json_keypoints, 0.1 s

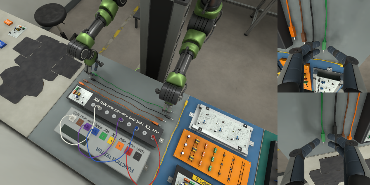R 308 -249 39, 16 -9 -98, 99 0 16, 20, tips 0 -19 145, 12 18 147, -12 18 146. L 310 251 38, 15 9 -98, -99 0 -16, 20, tips 0 19 145, 12 -18 147, -12 -17 146. Base. Camera 612 238 796, -37 -21 -91, -47 88 -1
{"right": {"points": [289.3, -238.2, 156.7, 288.4, -249.0, 35.6, 327.9, -248.9, 41.9], "thumb": [0.0, -18.8, 145.4], "index": [11.5, 18.3, 147.1], "middle": [-11.5, 18.2, 146.2]}, "left": {"points": [291.1, 240.2, 156.6, 290.1, 250.4, 35.4, 329.3, 250.6, 41.5], "thumb": [0.0, 19.0, 145.1], "index": [11.5, -18.1, 146.7], "middle": [-11.5, -17.5, 146.1]}, "base": [0.0, 0.0, 0.000]}

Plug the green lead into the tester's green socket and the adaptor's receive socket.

{"right": {"points": [298.2, -237.4, 137.1, 295.4, -248.5, 16.7, 326.2, -249.2, 20.0], "thumb": [0.0, -13.8, 145.4], "index": [11.5, 12.3, 146.1], "middle": [-11.5, 14.2, 146.2]}, "left": {"points": [300.4, 240.5, 136.9, 297.1, 251.0, 16.4, 329.0, 251.9, 19.8], "thumb": [0.0, 14.9, 146.1], "index": [11.5, -13.1, 146.7], "middle": [-11.5, -13.5, 147.1]}, "base": [0.0, -0.1, 0.000]}
